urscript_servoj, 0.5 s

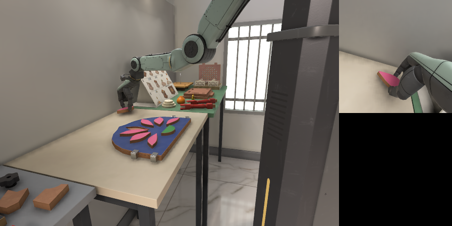R joints -36 31 57 -1 -51 2, 643 425 34, 0 0 -100, 83 56 0, 20, tips 19 28 149, 20 81 150, 8 53 83, -13 49 74. Torso joints 730. Base. Camera -436 410 302, 94 -20 -28, -22 -98 -4
servoj([-0.6244, 0.5420, 0.9866, -0.0253, -0.8821, 0.0417])
rq_move(211)
set_thumb([0.019, 0.028, 0.149])
set_index([0.020, 0.081, 0.150])
set_middle([0.008, 0.053, 0.083])
set_ring([-0.013, 0.049, 0.074])
set_torso([0.730])
set_base([0.000, 0.000, 0.0000])

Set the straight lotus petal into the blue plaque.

servoj([-0.6239, 0.5321, 1.0674, -0.0234, -0.9540, 0.0385])
rq_move(243)
set_thumb([0.020, 0.038, 0.147])
set_index([0.021, 0.072, 0.149])
set_middle([0.008, 0.053, 0.077])
set_ring([-0.013, 0.050, 0.069])
set_base([0.000, 0.000, 0.0001])
